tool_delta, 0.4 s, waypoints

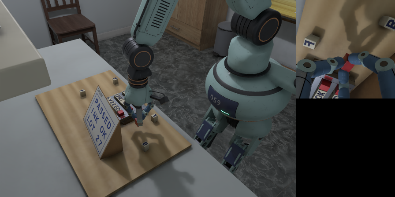R -33 567 599, -1 100 0, -84 -1 -54, 13, tips 0 -11 143, 16 5 145, -15 5 145. Base. Camera 1429, 0 62 78, 100 0 0

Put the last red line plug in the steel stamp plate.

R466480483500497577487t500501499i489498495m511498495 B500500500
